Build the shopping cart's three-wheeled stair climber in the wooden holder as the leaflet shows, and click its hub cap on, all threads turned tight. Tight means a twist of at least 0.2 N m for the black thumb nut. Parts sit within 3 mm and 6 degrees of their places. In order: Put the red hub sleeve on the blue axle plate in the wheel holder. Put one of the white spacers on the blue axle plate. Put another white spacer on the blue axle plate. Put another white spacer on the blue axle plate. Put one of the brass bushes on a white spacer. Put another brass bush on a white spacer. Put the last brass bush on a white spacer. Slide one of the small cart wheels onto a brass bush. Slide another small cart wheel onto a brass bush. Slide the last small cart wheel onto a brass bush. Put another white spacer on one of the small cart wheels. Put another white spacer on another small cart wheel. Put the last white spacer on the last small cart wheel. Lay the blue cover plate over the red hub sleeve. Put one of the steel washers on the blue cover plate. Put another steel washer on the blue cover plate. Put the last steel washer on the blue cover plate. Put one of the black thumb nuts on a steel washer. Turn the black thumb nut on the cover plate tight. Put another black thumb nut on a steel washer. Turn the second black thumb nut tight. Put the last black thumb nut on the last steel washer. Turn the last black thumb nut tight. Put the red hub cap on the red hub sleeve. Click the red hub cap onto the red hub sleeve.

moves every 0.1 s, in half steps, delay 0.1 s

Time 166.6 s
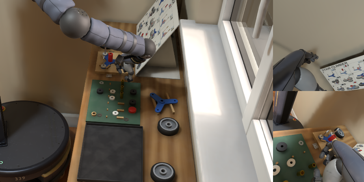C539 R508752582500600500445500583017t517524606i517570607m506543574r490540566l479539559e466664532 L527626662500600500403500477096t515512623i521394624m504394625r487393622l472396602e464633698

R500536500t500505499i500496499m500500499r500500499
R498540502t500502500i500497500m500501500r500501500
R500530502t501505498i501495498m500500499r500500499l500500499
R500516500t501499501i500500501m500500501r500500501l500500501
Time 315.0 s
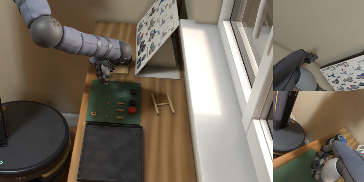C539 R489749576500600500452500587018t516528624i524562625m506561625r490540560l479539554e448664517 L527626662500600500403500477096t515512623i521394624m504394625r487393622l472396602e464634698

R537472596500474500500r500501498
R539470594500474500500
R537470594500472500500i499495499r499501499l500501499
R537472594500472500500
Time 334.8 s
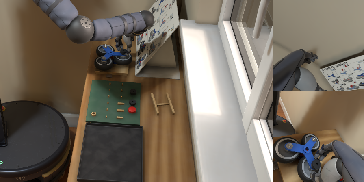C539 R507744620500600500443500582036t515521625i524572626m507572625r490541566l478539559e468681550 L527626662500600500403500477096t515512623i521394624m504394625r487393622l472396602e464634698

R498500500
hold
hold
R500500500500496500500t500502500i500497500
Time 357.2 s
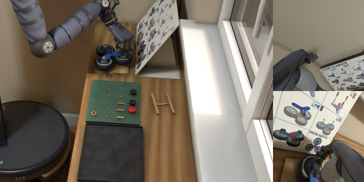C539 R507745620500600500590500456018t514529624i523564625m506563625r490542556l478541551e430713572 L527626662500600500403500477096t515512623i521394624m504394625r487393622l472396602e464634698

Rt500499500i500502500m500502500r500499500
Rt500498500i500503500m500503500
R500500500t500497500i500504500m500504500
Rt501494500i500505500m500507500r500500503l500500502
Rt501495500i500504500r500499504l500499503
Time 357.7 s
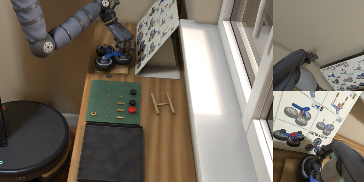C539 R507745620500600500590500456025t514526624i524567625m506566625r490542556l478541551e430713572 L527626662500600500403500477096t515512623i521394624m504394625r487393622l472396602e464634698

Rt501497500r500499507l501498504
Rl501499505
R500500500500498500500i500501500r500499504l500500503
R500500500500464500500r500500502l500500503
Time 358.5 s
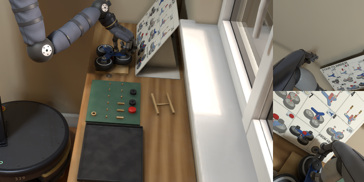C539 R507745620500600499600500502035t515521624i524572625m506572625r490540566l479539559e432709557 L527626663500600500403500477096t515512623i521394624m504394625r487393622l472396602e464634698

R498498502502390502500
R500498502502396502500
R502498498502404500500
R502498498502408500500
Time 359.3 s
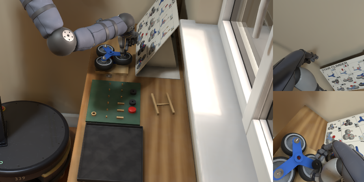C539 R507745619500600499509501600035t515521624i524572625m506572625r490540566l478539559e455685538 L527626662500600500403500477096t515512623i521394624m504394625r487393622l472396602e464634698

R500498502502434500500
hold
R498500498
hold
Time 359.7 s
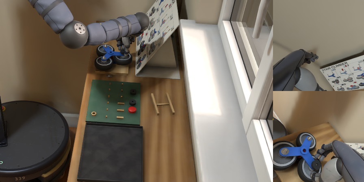C539 R507745620500600500462500593035t515521624i524572625m506572625r490540566l478539559e463684546 L528626663500600500403500477096t515512623i521394624m504394625r487393622l472396602e464634698

hold
hold
R500502502498454500500t500505500i500496500m500495500
R500502500498408500500
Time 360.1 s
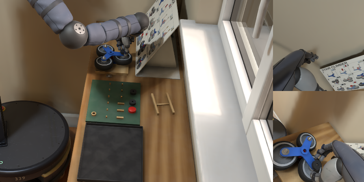C539 R507745620500600500462500593035t515521624i524572625m506572625r490540566l478539559e463684546 L527626662500600500403500477096t515512623i521394624m504394625r487393622l472396602e464634698

R503498504500388502500t500505500m500495500
R502498502500400502500t500504500i500496500m500495500
R500498502498474500500t500504500m500495500e517488522
R498500500498556500500t500504500i500496500m500495500
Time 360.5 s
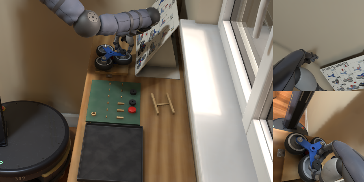C539 R507745620500600500411500547024t515527624i524567625m506566625r490540566l478539559e473680562 L528626663500600500403500477096t515512623i521394624m504394625r487393622l472396602e464634698

R497500496500598500500t500499500i500496500m500495500
R499500496500606500500t501501500i500501500m500499500
R500500498500606500500t502508498i500499499m500498498
R500500500500608500500t502514497i499497499m500495497r500500497l501500498
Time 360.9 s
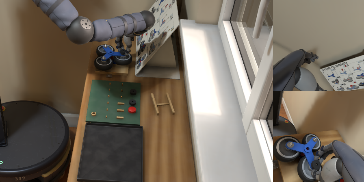C539 R507745620500600499449501586022t514527625i524564625m506563626r490540566l478539559e466683550 L527626662500600500403500477096t515512623i521394624m504394625r487393622l472396602e464634698

R500500500502606500500t502515496i499493499m500492497
R498498502502602500500i499493498l501500497e432528459
R498498502502600498500r500500497e413566496
R498500502502602498500l500500498e408578521
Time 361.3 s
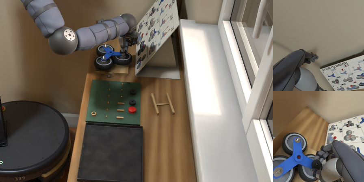C539 R507745620499600499522501597018t514530624i524564625m507562625r491540563l479539557e453686537 L527626662500600500403500477096t515512623i521394624m504394625r487393622l472396602e464634698

R500498500500604498500t503514496r499500497l500500498
R500498502500606500500r499500497l500500498
R500500502500606500500
R500498502500606498500t504514496r500501497l500501498
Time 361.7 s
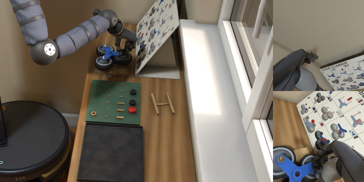C539 R507745620499600500583501556018t513529624i524564625m507562625r490540560l479540554e436701544 L527626662500600500403500477096t515512623i521394624m504394625r487393622l472396602e464634698

R502498502498608498500
R500498502498606500500
R500498502498572500500r500501499l500501498e495518579
R500498502498530498500
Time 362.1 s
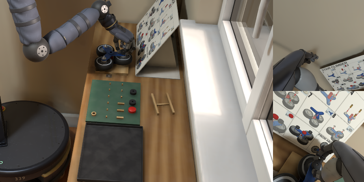C539 R507745620500600501598501482018t514529624i524564625m507562625r490541557l478541552e426713567 L527626662500600500403500477096t515512623i521394624m504394625r487393622l472396602e464634698

hold
Rt505514496r500501499
Rt504513497i499495499m499494498
Rt501506499i500498500m500497499
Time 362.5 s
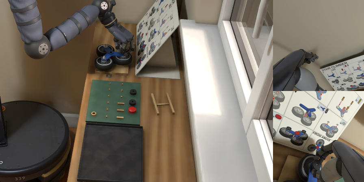C539 R507745619500600501595500470018t514529624i524564625m507562625r490542556l478541551e427713570 L527626662500600500403500477096t515512623i521394624m504394625r487393622l472396602e464634698

Rt499500500i500500499m500501500r500499501
Rt500498500i500502500m500502500
Rt500497500i500503500m500503500
Rt500497500i500504501m500504500
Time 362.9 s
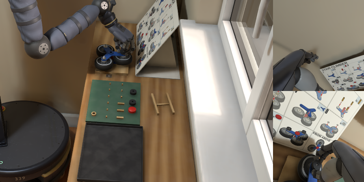C539 R507745620500600500595500470021t513527625i524565624m506563626r490541557l478541551e427713570 L527626662500600500403500477096t515512623i521394624m504394625r487393622l472396602e464634698

Rt501495500i500506501m500508500r500499502l500500502
Ri500504500r500501504l500499503
Rr500499505l501498506
Rt501499500i500501500l500499504
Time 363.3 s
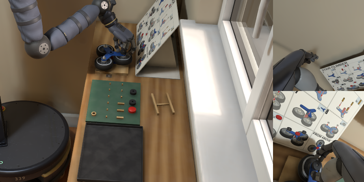C539 R507745620500600500595500470033t514523625i524571625m506571626r490541559l478541552e427713571 L527626662500600500403500477096t515512623i521394624m504394625r487393622l472396602e464634698

Rr500500502l500500503
R500500500500470502500r500500502l500500502
R500500500500428502500
R500500498500404500500r500500502e527462387
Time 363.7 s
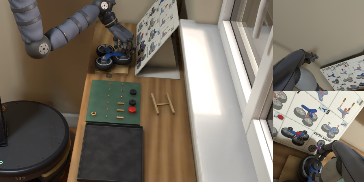C539 R507745620500600500597500477035t515522625i524572625m506572626r490541563l478540557e427713568 L527626663500600500403500477096t515512623i521394624m504394625r487393622l472396602e464634698

R500500498502398500500r500500502l501500501
R500498498502396500500
R500498500502396500500l500500501
R500498500502398500500r500500501l500499501
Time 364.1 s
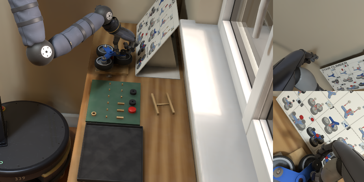C539 R507745620500600499588501548035t515522625i524572625m506572626r490540565l479540559e435703546 L527626662500600500403500477096t515512623i521394624m504394625r487393622l472396602e464634698

R500498500502400502500
R502498498502400502500e563452491
R502498498502402500500
R500498502502400500500
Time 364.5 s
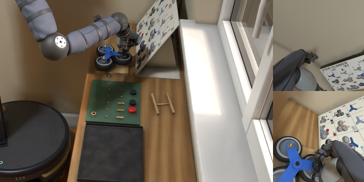C539 R507745620499600499533501594035t515522625i524572625m506572626r490540566l479539560e449690538 L527626662500600500403500477096t515512623i521394624m504394625r487393622l472396602e464634698

R500498502502398502500
R500498502500396502500
R500498502500396500500
R500498500500396500500
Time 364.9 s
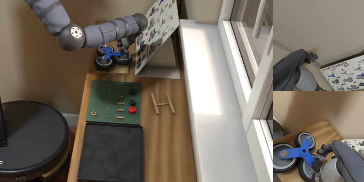C539 R507745620500600499460501592035t515522625i524572625m506572626r490540566l479539560e462686548 L527626662500600500403500477096t515512623i521394624m504394625r487393622l472396602e464634698

R500498500500398500500
R500498500500398500500
R500500500498396500500
R500500500498418500500
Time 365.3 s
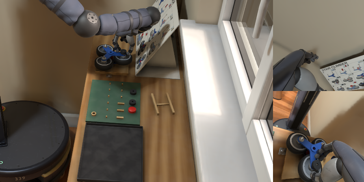C539 R507745620500600501408500539035t515522625i524572625m506572626r490540566l479539560e473682565 L527626662500600500403500477096t515512623i521394624m504394625r487393622l472396602e464634698

R500498500498460500500
R500500498
hold
hold
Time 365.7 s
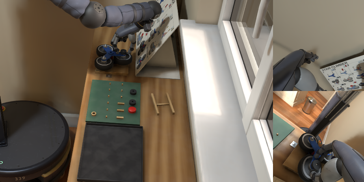C539 R507745620500600500400500503035t515522625i524572625m506572626r490540566l479539560e476679573 L527626663500600500403500477096t515512623i521394624m504394625r487393622l472396602e464634698

hold
R500500502t500505500i500495500m500495500
R500500502t500506500m500494500
R500500502i500494500m500494500
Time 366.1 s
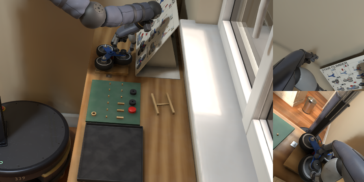C539 R507745620500600500400500504033t515523625i524571626m506571626r490540566l479539560e476679573 L527626662500600500403500477096t515512623i521394624m504394625r487393622l472396602e464634698

Rt500505500i500494500m500494500
Rt500505500i500494500m500494500
Rt500505500i500499500m500499500
Rt501510497i499494498m500495497r500500499l500500499
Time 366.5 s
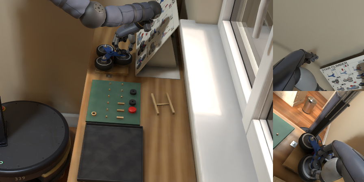C539 R507745620500600500400500504021t515528625i524564626m506564626r490540566l479539560e476679573 L527626662500600500403500477096t515512623i521394624m504394625r487393622l472396602e464634698

R500502500t502521493i498489496m499489495r500500497l501500497
R500502500t503529488i497484494m499485493
Rr500500497l501501497
Rt503528489i497484495m500485494r500500497l501500497
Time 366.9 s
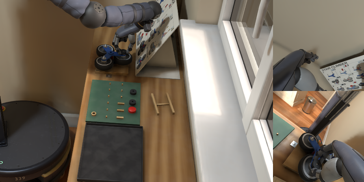C539 R507745620500600500400500504017t515531624i524563625m506563625r491540563l479539557e476679573 L527626662500600500403500477096t515512623i521394624m504394625r487393622l472396602e464634698

Rl500500498
Rm500486494r499500497l500500498
hold
R500500500500524500500t502529488r500501497l500501498
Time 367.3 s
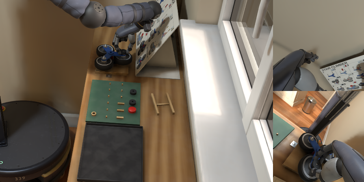C539 R507745620500600500400500504017t516530624i524563626m506562625r490540560l479539554e476679573 L527626662500600500403500477096t515512623i521394624m504394625r487393622l472396602e464634698

R500502500500568500500
R500500500500576500500
R500500500502542500500i497484494r499501498l500501499e487506463
hold
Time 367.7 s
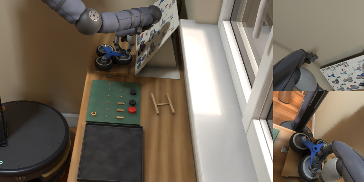C539 R507745620500600500409500542017t513531624i524563626m506563625r490541558l479540552e473682566 L527626662500600500403500477096t515512623i521394624m504394625r487393622l472396602e464634698

R500500502500502500500
Rt505528488r500502499l500501499
hold
R500500502500522500500
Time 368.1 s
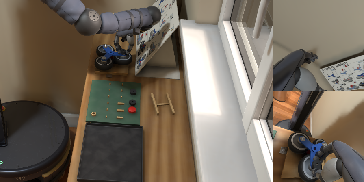C539 R507745620500600500410500544016t513531624i525562625m506563625r490543556l478542551e473682564 L527626662500600500403500477096t515512623i521394624m504394625r487393622l472396602e464634698

R500502502500564498500
R500500500500572498500
R500500500502542500500t506529489
R500500502
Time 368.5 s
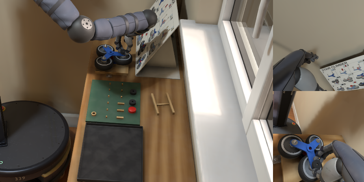C539 R507745620500600500432500574016t513531624i525562625m506563625r490543556l478542551e468684557 L527626662500600500403500477096t515512623i521394624m504394625r487393622l472396602e464634698

hold
hold
R500502502498544500500
R500502502500580500500
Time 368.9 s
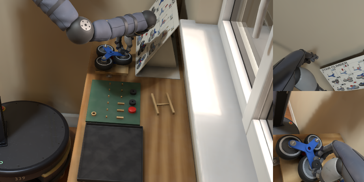C539 R507745620500600500436500577017t514530624i525562625m506562625r490543556l478542551e467685555 L527626662500600500403500477096t515512623i521394624m504394625r487393622l472396602e464634698

R498500500502562500500
R500500500502524500500
hold
Rt507530488
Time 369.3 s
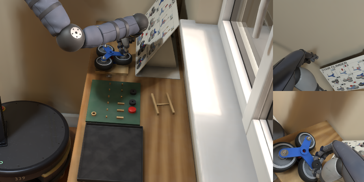C539 R507745620500600501467499595017t514530624i525562625m506562625r490543556l478542551e460687547 L527626662500600500403500477096t515512623i521394624m504394625r487393622l472396602e464634698

hold
hold
hold
R500502502498546500500
